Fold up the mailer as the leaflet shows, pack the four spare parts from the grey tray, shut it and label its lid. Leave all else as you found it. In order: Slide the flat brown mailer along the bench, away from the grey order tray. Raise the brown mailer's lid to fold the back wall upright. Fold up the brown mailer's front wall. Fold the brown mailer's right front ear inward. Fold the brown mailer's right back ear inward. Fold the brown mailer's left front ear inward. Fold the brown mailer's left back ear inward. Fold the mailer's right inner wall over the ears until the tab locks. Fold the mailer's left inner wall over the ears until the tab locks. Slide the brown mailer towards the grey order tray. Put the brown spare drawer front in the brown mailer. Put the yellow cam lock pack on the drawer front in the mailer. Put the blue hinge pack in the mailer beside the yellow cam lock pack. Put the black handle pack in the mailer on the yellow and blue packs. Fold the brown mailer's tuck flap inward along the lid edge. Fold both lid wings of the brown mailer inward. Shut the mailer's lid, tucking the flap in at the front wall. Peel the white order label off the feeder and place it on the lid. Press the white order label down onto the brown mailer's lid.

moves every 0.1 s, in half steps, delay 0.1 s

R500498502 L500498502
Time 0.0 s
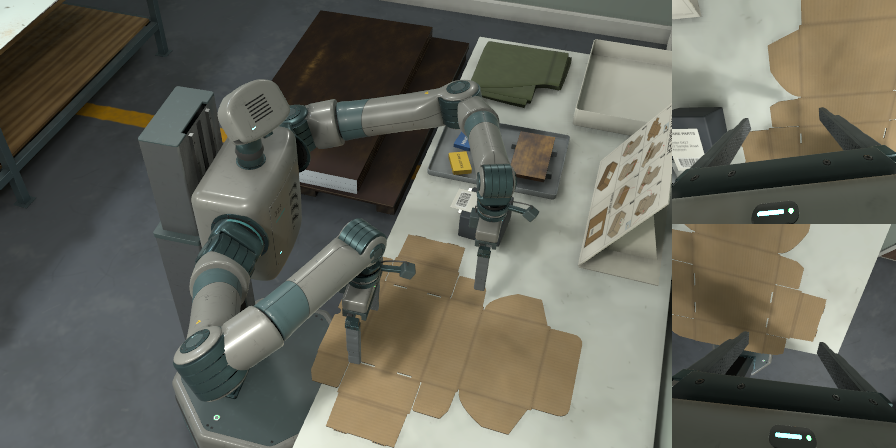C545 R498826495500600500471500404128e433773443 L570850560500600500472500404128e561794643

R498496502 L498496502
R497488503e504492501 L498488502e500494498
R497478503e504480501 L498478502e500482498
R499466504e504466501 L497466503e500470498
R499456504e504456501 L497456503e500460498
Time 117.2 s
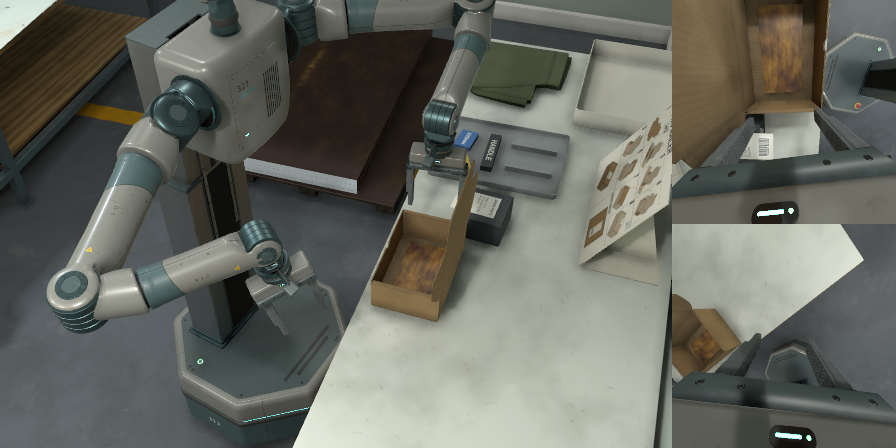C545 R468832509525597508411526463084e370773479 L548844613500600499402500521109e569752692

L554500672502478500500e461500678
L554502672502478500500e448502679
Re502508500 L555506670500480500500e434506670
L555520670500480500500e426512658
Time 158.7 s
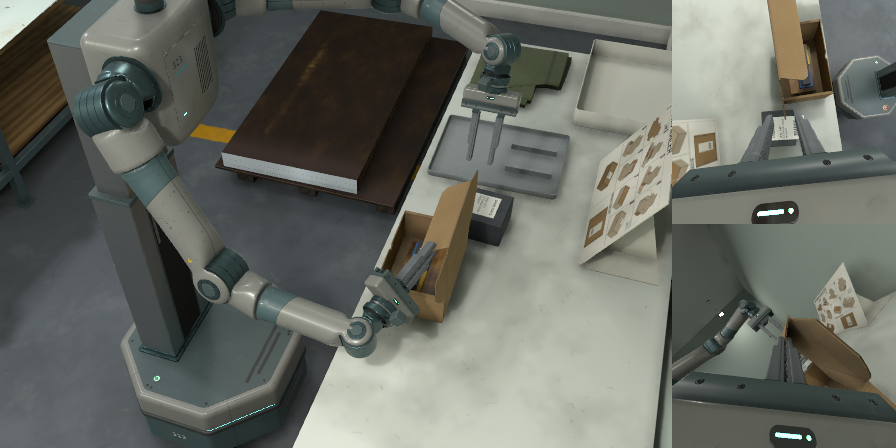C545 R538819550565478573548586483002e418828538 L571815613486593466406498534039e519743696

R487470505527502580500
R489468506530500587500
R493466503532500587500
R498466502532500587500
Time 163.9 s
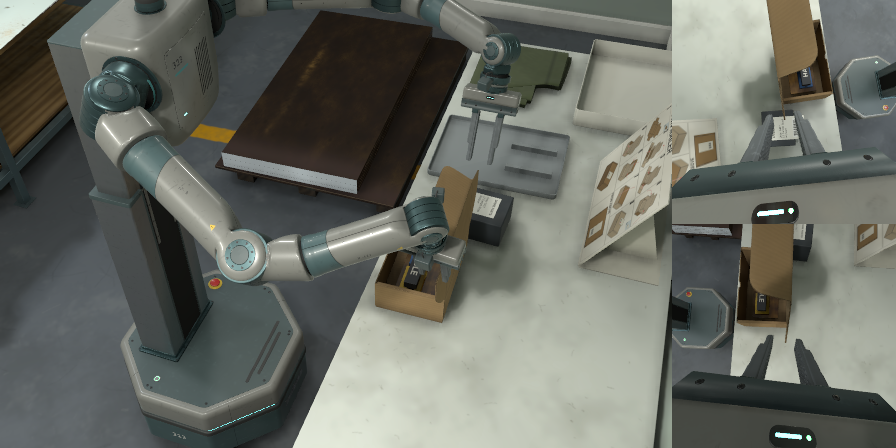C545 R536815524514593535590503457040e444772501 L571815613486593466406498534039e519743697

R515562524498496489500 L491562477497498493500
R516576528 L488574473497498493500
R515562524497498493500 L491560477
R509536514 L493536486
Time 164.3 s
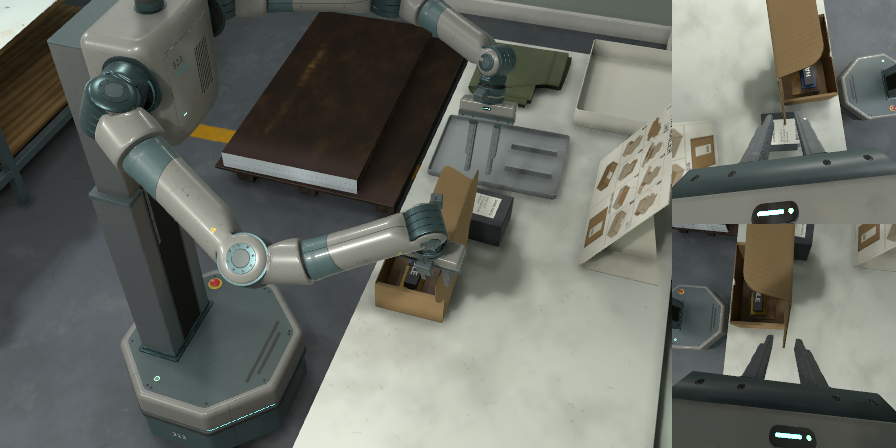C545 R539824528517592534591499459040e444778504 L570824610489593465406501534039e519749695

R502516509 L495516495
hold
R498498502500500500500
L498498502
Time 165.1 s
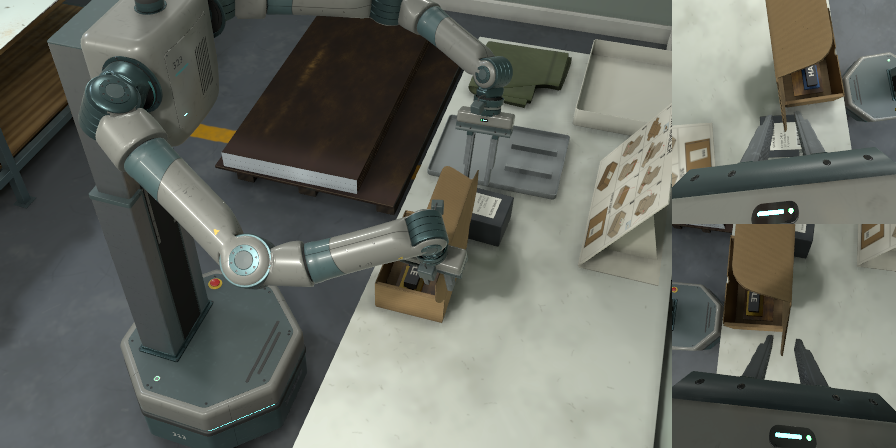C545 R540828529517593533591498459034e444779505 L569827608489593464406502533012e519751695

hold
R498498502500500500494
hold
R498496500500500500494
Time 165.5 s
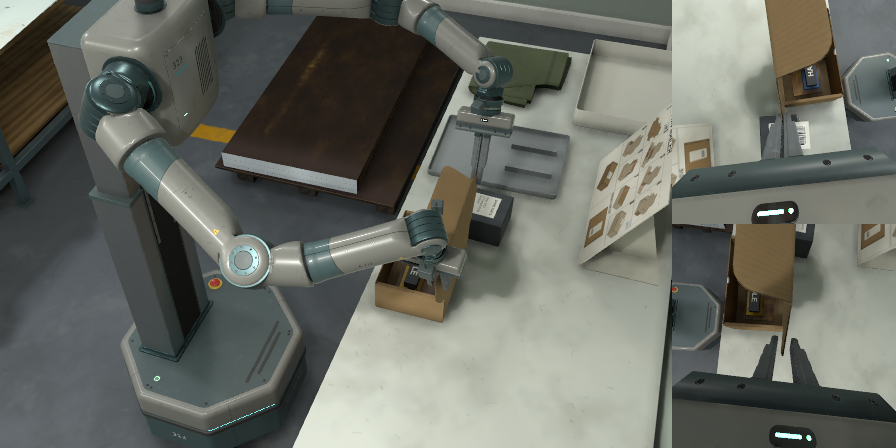C545 R540828529517593534591498459023e444779505 L569827608489593464406502534002e519751695

hold
R498498500500500500494
R498498502
R498498502500500500496
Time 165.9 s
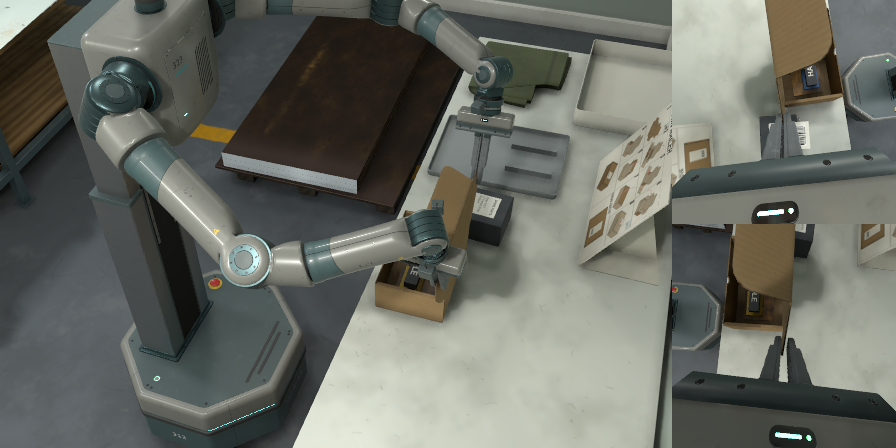C545 R540828529517593534591498459011e444779505 L569827608489593464406502534002e519751695

hold
R496498501500500500497
hold
R493498505500510498500 L491498502498484498500
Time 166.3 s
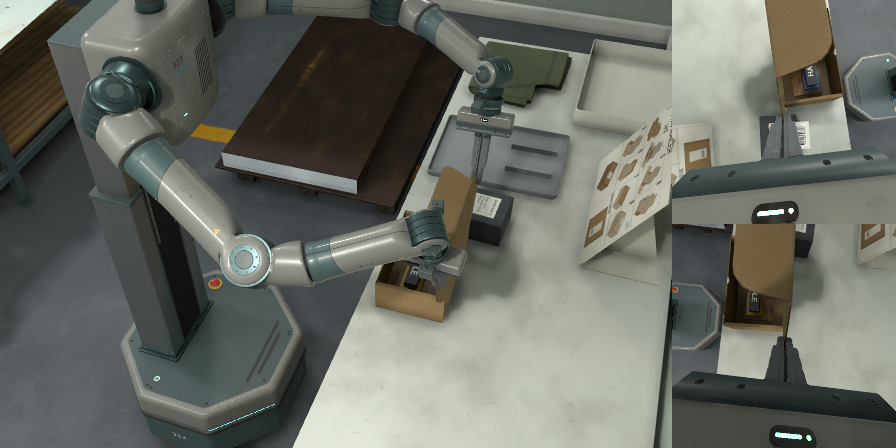C545 R540828529517593534591498459002e444779505 L569827608489593464406502533002e519751695

R484500507501526496500 L478500505497458495500e495490550
R477502513499544494500 L466502507495438493500e489482576
R469504520500556490504 L456504507493428492500e490478572
R464504525501564488500 L454506504493428492500
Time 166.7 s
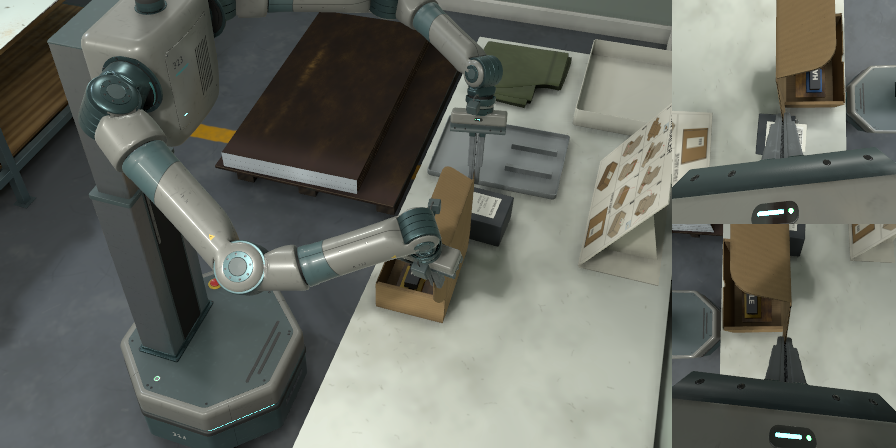C545 R538828530525592530583495444002e436785501 L566828609501592461401505510002e518748706

R465506527503570488500 L453506500491428494500e488502546
R469506530504572491500 L454506494491428496500e486536534
R473506531506574491500 L455506490491426496500e486568517
R477506538508582492500 L456508484488420497500e484602497
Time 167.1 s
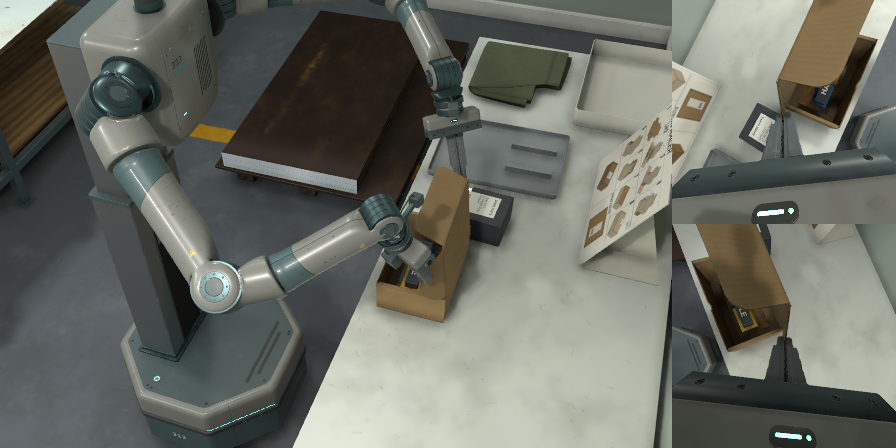C545 R533829534541590517554491416002e426794499 L559828609522590461406509468002e515751714

R480506543510590490500 L458508478488412499500e486610470
R484508546513594488500 L461508473484406498500e492598445
R488508546513594487500 L462508469482406498500e496582425
R490510547512590482500 L464510467480410496500e496574417
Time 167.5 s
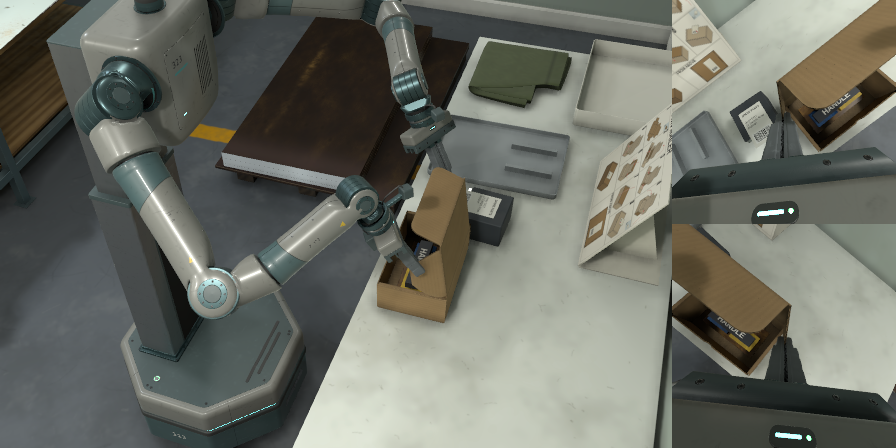C545 R530830541551586497505494400002e425805509 L552830606542586471434506425002e513767708

R488514544511584476500 L466514470478418489500e492572416
R480526536504560462500 L463528484475440474500e479580446
R467538528495534448500 L458540497473466455500e465590484
R459552518485510437500 L455552510476488441500e452598514
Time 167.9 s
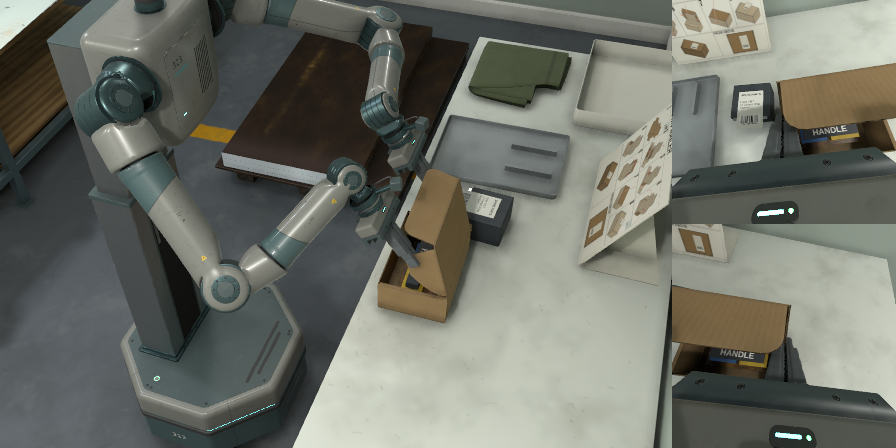C545 R528833548559577476461502408002e421818521 L547832602561577481473498404002e510780699

R456558513478498434500 L456560515479500436500e441602524
R461562510475494435500 L462564516482504435500e438600521
R466562507473494437500 L470566514484504435500e436596512
R475550509480496451500 L477552511488504450500
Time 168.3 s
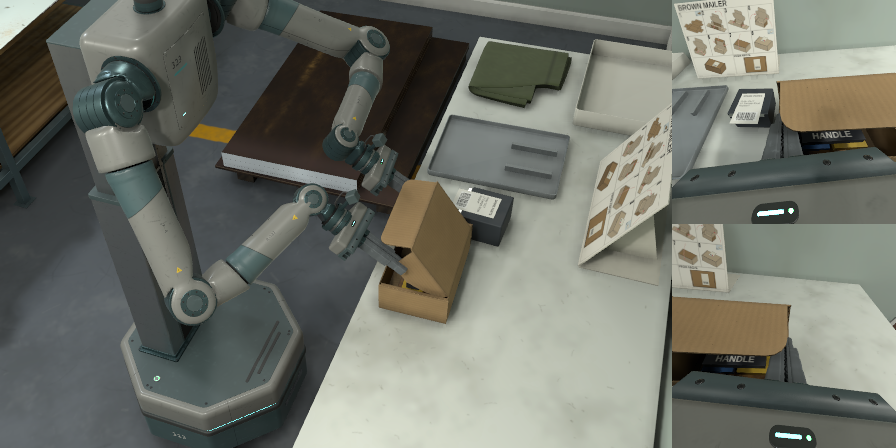C545 R522842550583546468461505408002e397829522 L541842603585546473472495404002e501797703

R484530507488496471500 L484532507492502470500
hold
hold
hold
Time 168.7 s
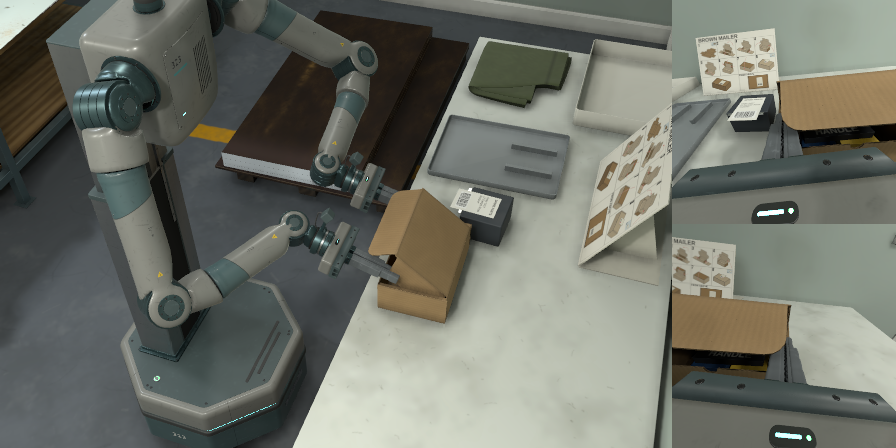C545 R520848550590529466464504407002e390832524 L539847604591529470470496405002e496802703

R497498503500500500500 L498500502
hold
hold
R498498502500498500520
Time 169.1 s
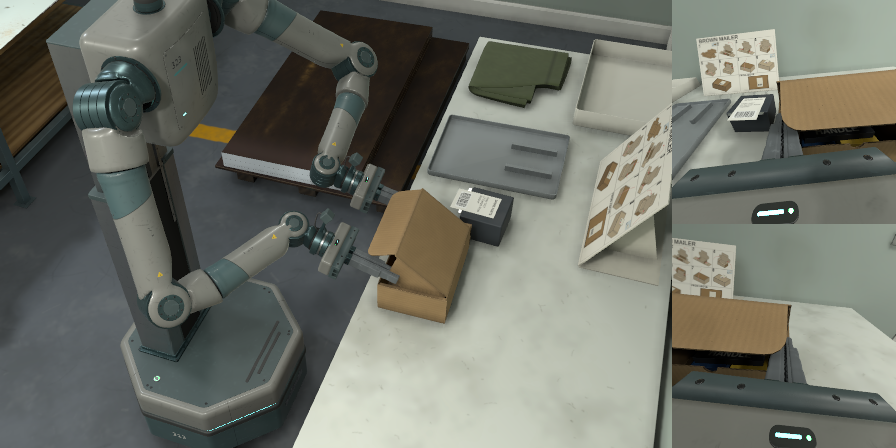C545 R520848550590529466463504407002e390832525 L538847604591528470470496405002e496803703

hold
hold
hold
R487494503
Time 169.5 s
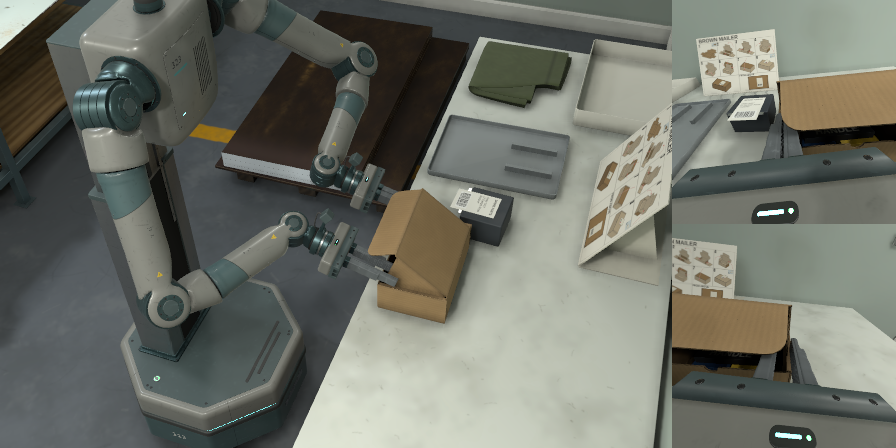C545 R519848551590529467464504407022e389832524 L538847604591528470470496405002e496803703

R449480515
R419464513503500505500e455498482
R419448478513494517500e462466430
R445434441524488530500e493430386
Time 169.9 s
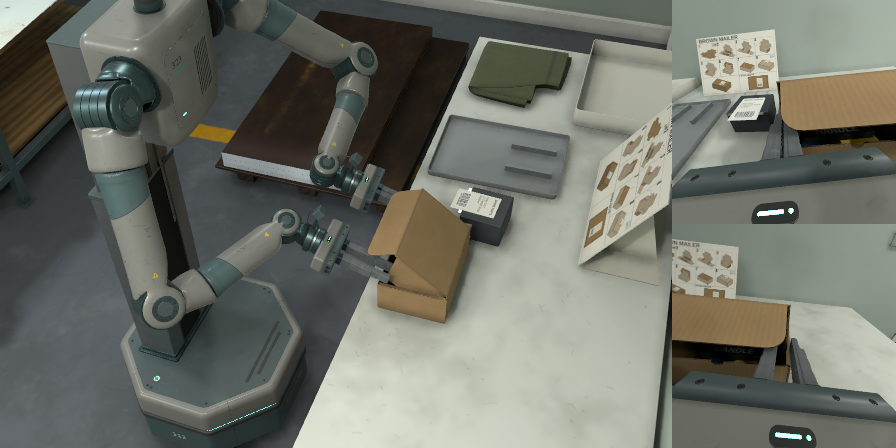C545 R511844552590530467464505407022e383831521 L538847604591528470470496405002e496803703

R489414440530484539500e546408377
R524398466534482542500e596402398
R557390502535482545500e642404433
R578398526535480547500
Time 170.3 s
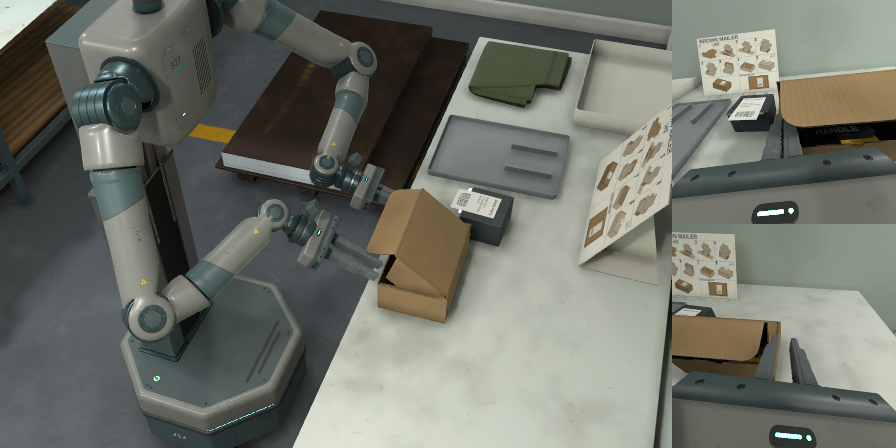C545 R510831544583553482470514406022e395816503 L538847605591528470470496405002e496803703

R595430550537480547500
R606470567537480547500
R611504580539480547500
R610524588539480547500
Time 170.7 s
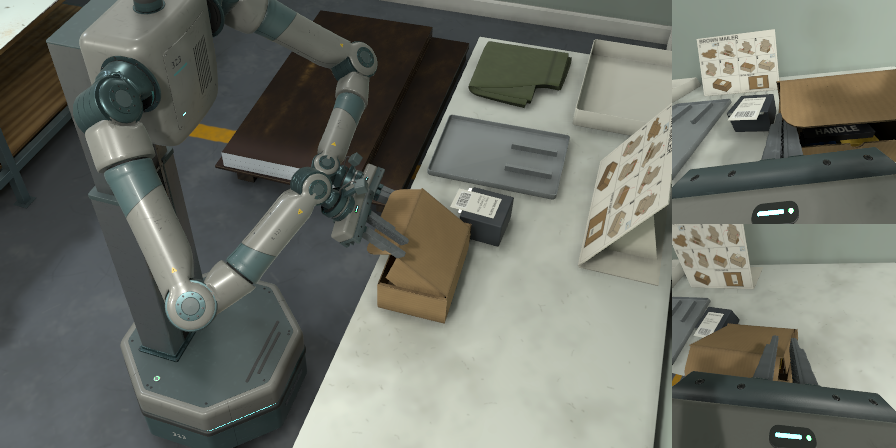C545 R526821551566575504475527407022e422805506 L538847605591528470470496405002e496803703

R594544593539480547500
R573558596537480545500
R543550573528486531500
R519530543
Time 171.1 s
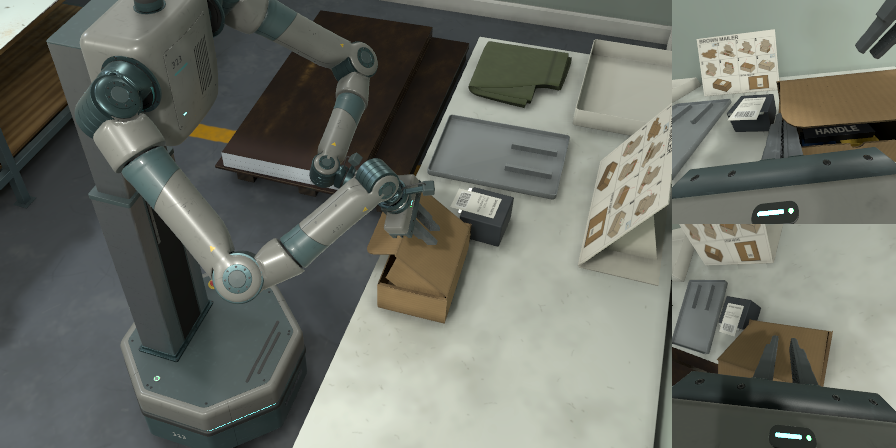C545 R542828566542586528476541412022e441799518 L538847605591528470470496405002e496803703

R503512515505498505500
hold
hold
hold
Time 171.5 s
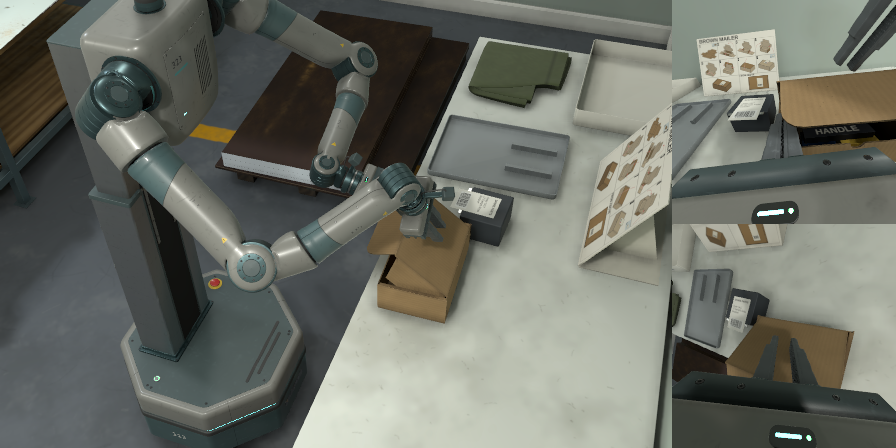C545 R544831569538587533476543413022e442799520 L538847605591528470470496405002e496803703

hold
hold
hold
R498500498
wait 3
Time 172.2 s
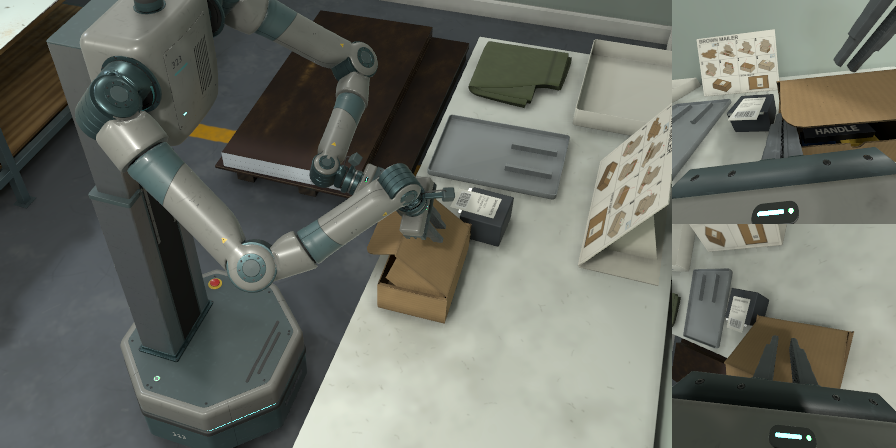C545 R544831569538587532476543413022e442799520 L538847605591528470470496405002e496803703

R498498500500500500494
hold
R498498502500500500494
hold
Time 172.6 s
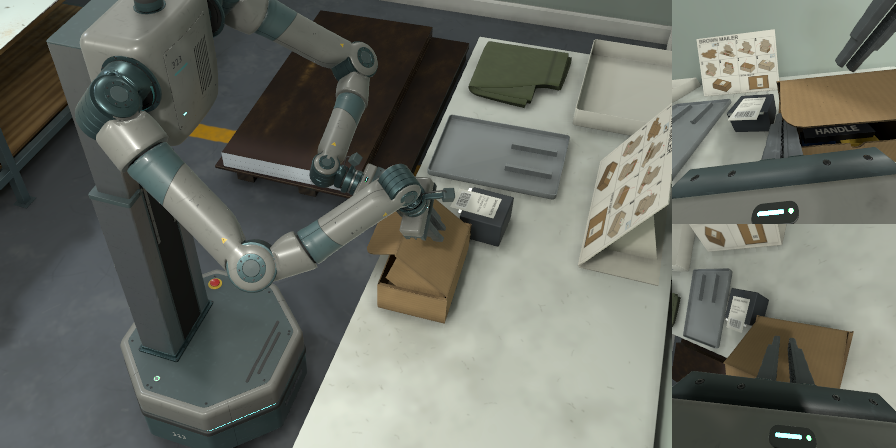C545 R544831569538587533476543413009e442799520 L538847605591528470470496405002e496803703

R498498502500500500497
hold
R498500500500500500497
R496514501
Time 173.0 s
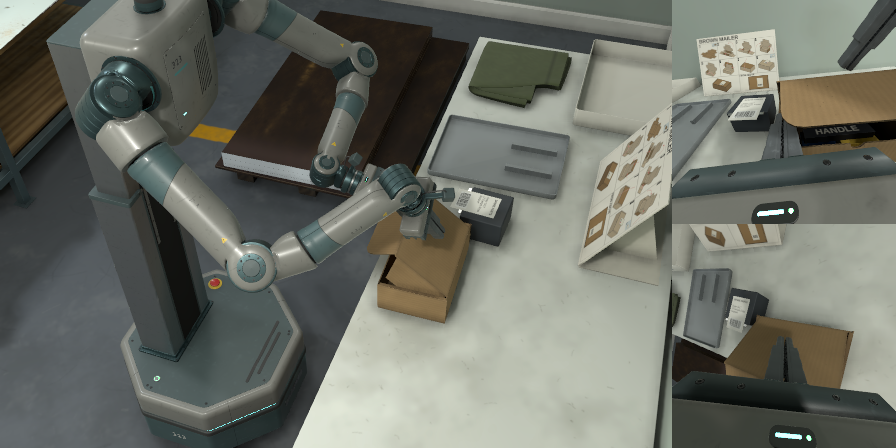C545 R544831569538587533476543413000e442799520 L538847605591528470470496405002e496803703

R491532502
R489540504
R491532502
R494520501
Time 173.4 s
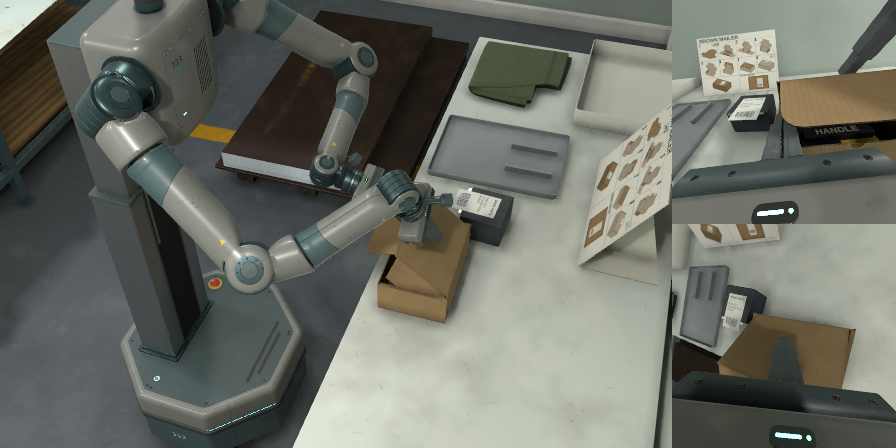C545 R543837570538587533476543413000e440802521 L538847605591528470470496405002e496803703

hold
hold
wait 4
R498496502
R498494502
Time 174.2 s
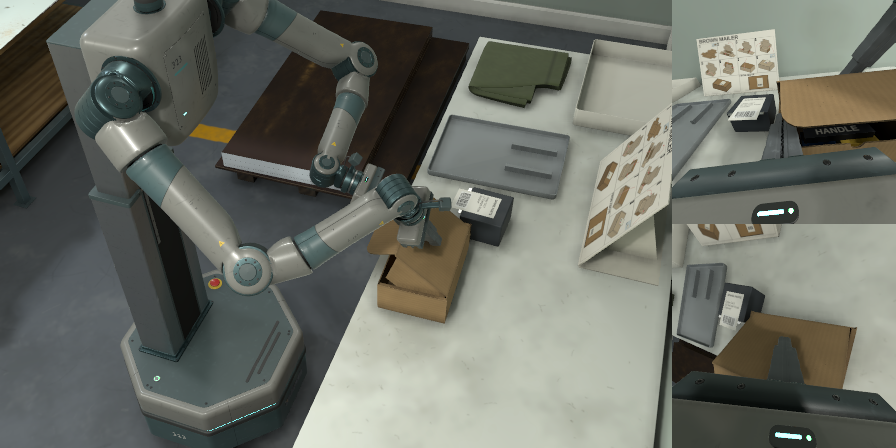C545 R543838570538587533476543413000e440803521 L538847605591528470470496405002e496803703

hold
hold
hold
L500500500500500502520
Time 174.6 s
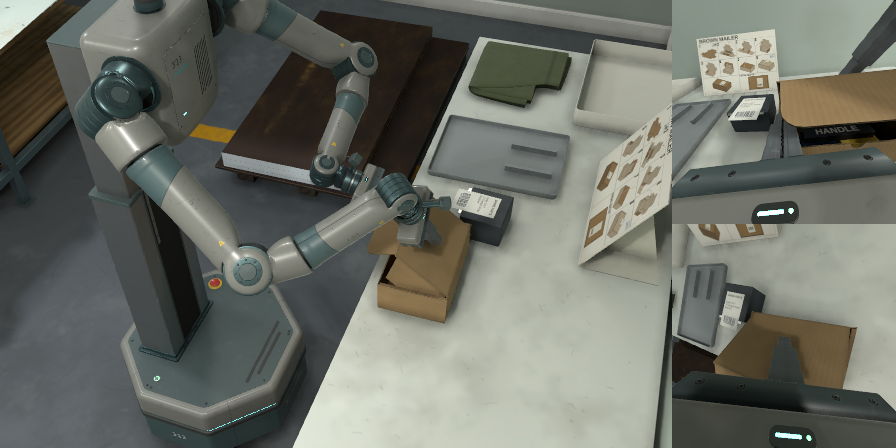C545 R542838570538587533476543413000e440802521 L538847605591528470470496405002e496803703

hold
hold
hold
L491496502
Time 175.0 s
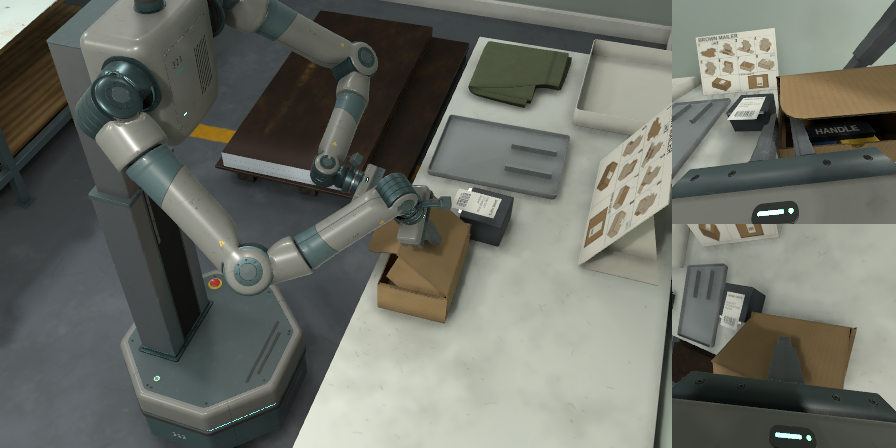C545 R543838570538587533476543413000e440802521 L539848605591529470470496405022e496802703

L459484511
L423470526e488510516
L422454555503502503500e494492546
L444442578506504510500e506462575
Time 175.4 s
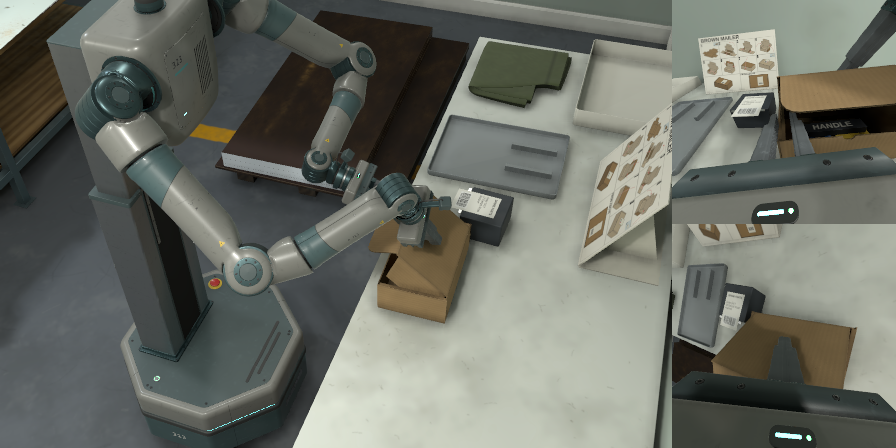C545 R543838570538587533476543413000e440803521 L530844608591530470470496405022e495803707

L459424567513510525500e526430575
L454406533520518541500e547408547
L446414476527524553500e564406490
L442436428529526556500e570416436
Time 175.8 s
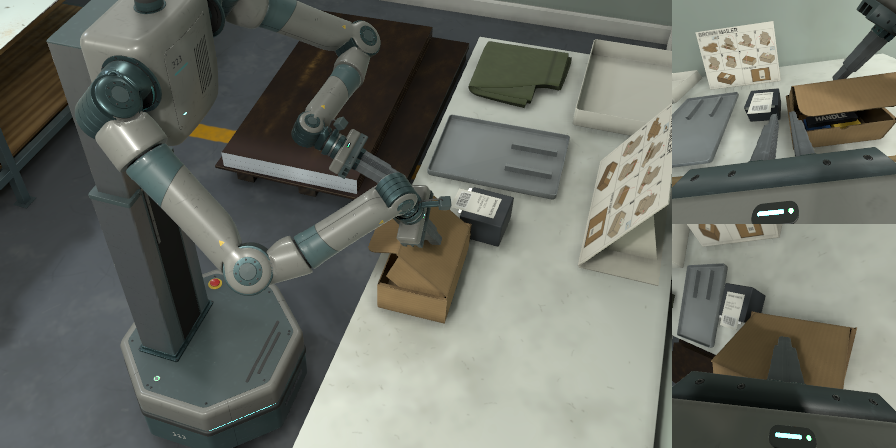C545 R543838570538587532476543413000e440803521 L523831616580550467462498407022e501791715

L448466392523520542500e558452388
L454488375513512523500e535490362
L460502368e516514354
L465506373e501522359
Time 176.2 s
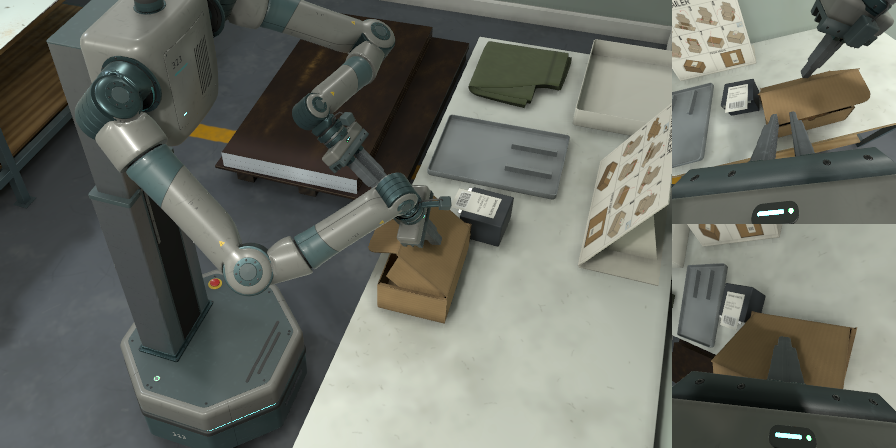C545 R543838570538587533476543413000e440802521 L515828597567567466454500411022e508786695

L476504407
L485502449
hold
hold
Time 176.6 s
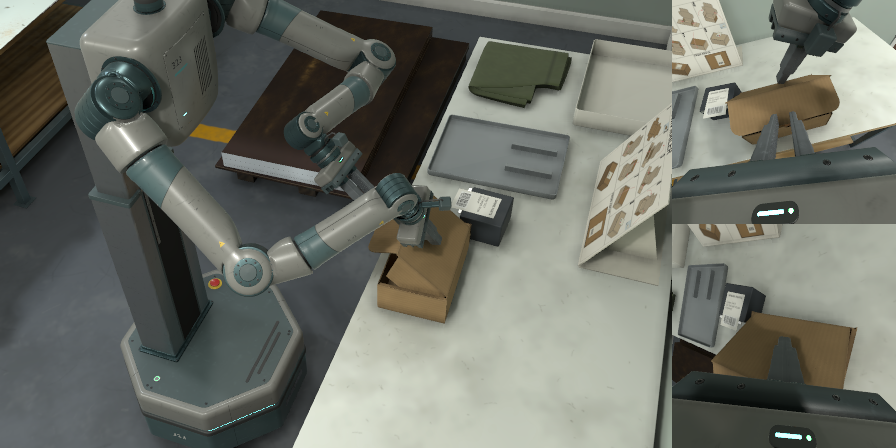C545 R543838570538587533476543413000e440802521 L512828585566567466455500411022e507789681

hold
L498498500500500500478
hold
hold
